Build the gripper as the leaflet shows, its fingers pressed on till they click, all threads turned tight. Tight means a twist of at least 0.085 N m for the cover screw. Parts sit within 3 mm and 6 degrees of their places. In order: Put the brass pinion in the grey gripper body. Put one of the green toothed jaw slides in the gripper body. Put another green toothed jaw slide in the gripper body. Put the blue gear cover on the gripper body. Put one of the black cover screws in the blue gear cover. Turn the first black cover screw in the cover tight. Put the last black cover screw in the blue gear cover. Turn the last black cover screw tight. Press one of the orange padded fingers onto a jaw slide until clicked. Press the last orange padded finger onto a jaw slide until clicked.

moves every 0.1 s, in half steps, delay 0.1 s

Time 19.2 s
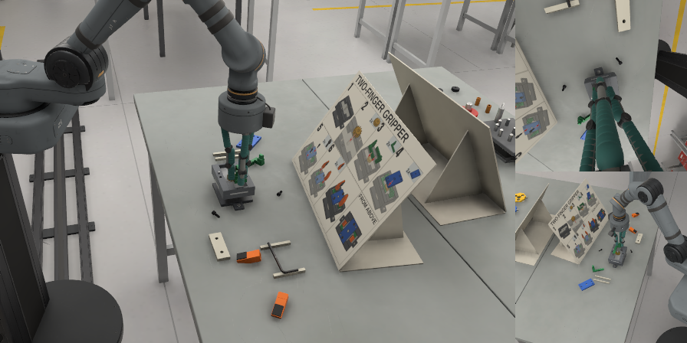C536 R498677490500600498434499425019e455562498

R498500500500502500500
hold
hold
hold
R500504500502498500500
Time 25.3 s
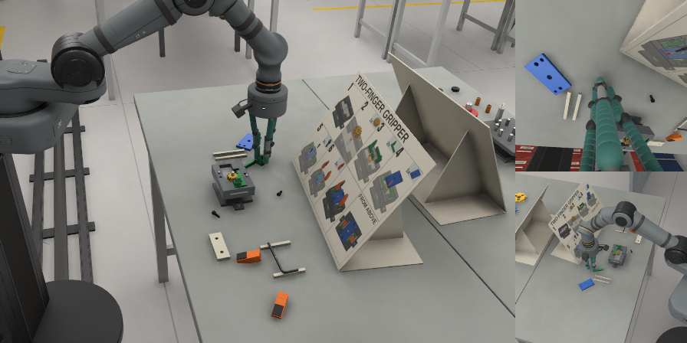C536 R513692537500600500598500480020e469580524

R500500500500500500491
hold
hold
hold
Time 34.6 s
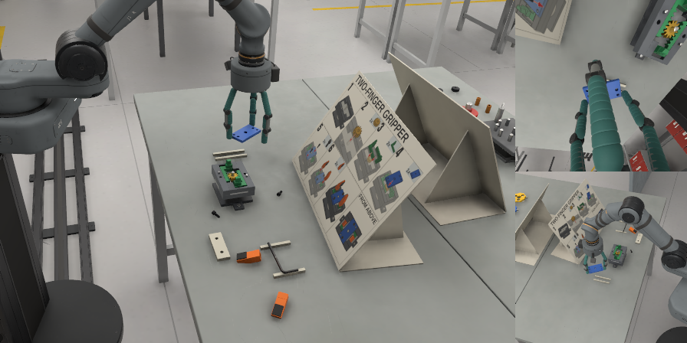C536 R501674534500600501473501404091e455563522

R483492393498540502500
R483500391498540500500
R481500393500540500500
R482502401500536500500
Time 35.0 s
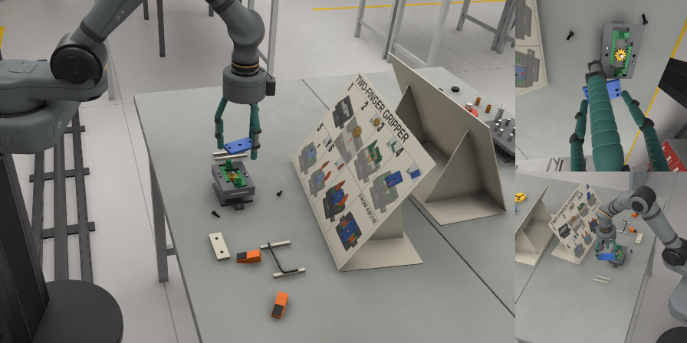C536 R497673513500600500449500414091e452559509

R485506417500530502500
R492518450498518500500
R497524482498508500500
R500518498
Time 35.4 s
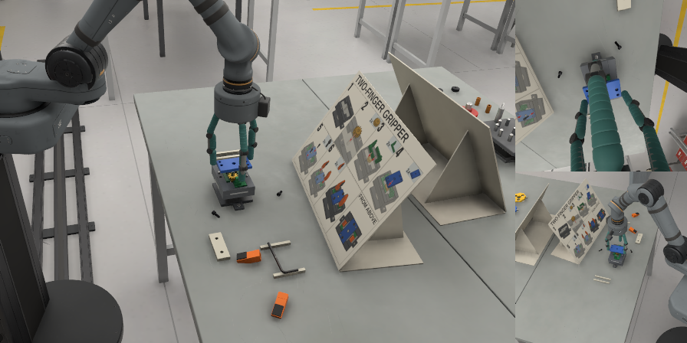C536 R495676498500600500434500425091e453560502

hold
hold
hold
hold
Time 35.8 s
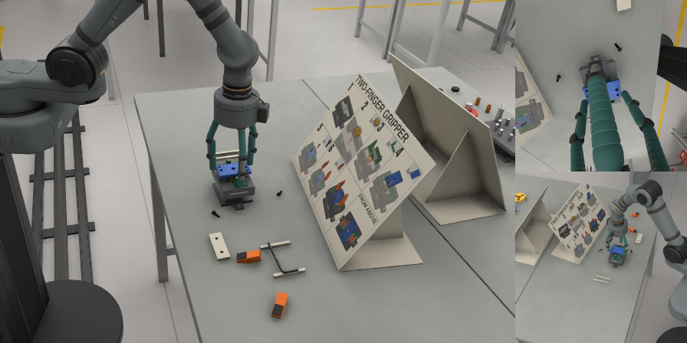C536 R495677498500600500433500425091e454560502

R500502502
R498506502
R498510502
R500510500
R500510500
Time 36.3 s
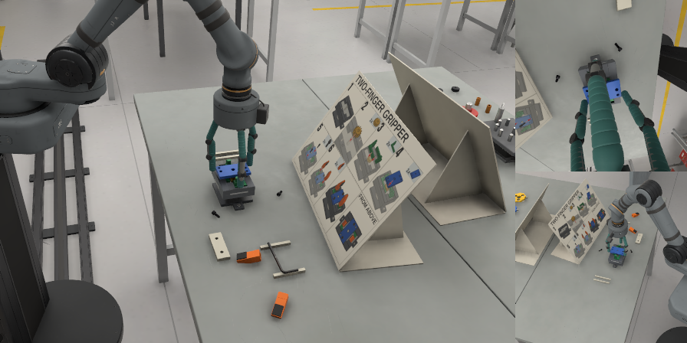C536 R495679499500600500433500426091e455561502

R500508500
R500508500
R500508500
R500506500
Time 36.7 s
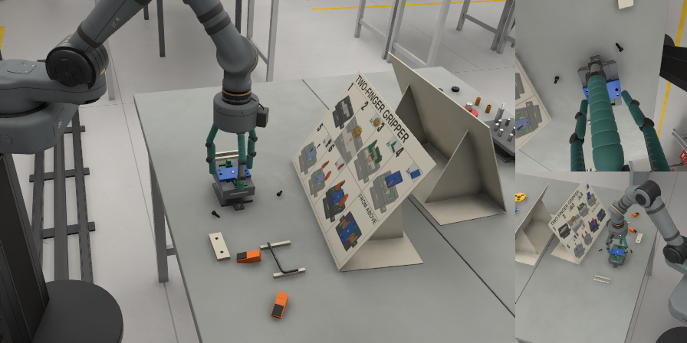C536 R495680499500600500433500426091e456562502

R500500500
hold
hold
hold
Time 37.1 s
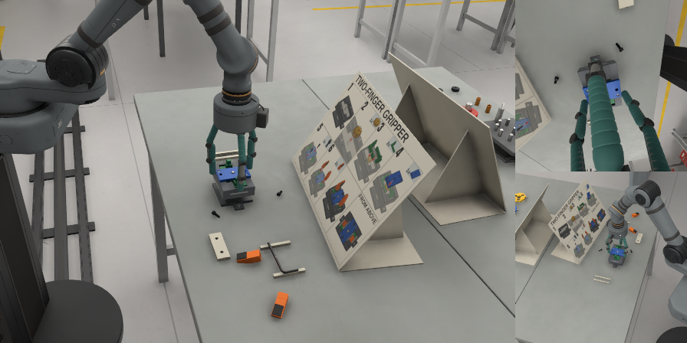C536 R495680499500600500433500425091e456562502

hold
hold
R500500500498500500513
hold
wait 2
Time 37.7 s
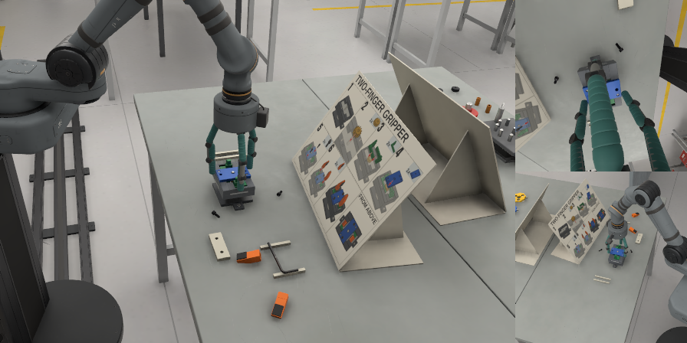C536 R495680499500600499433499425103e456562502

hold
hold
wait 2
R500484500
R504468500500504500500
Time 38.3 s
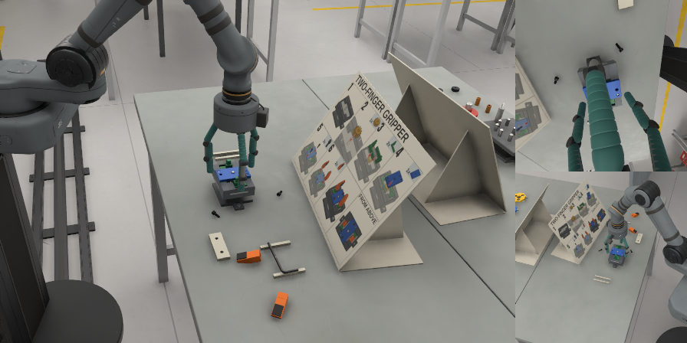C536 R495680499500600499433499426104e455561502

R526462500500524500500
R554466502502546500460
R581482504502564500460
R593498503500574500460
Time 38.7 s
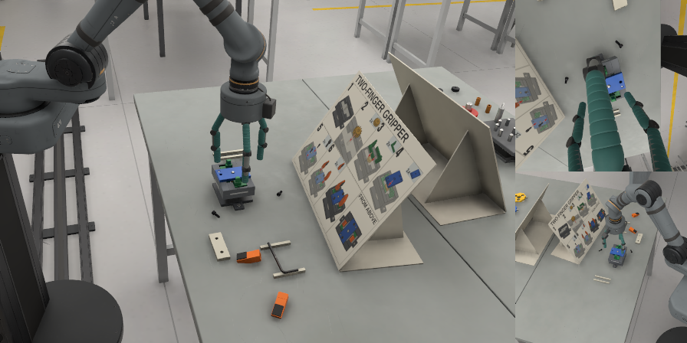C536 R503672499500600500418500443102e458564503

R589518503500572500460
R576534502500564498460
R550552502500540496460
R526560500500520496460
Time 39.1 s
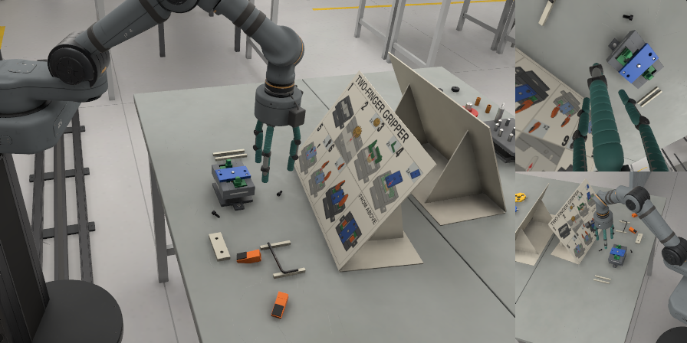C536 R520677500499600500401499489069e469577504

R508548499500506496460
R502532500500500498466
R500516500
hold
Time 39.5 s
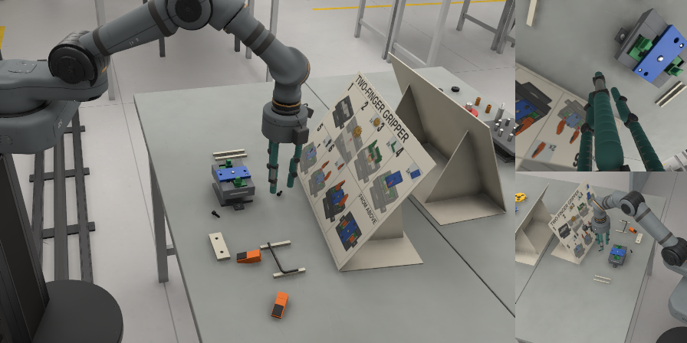C536 R522687500499600500400499494033e472582504

hold
hold
R502516502500498500500
R504532502500496500500
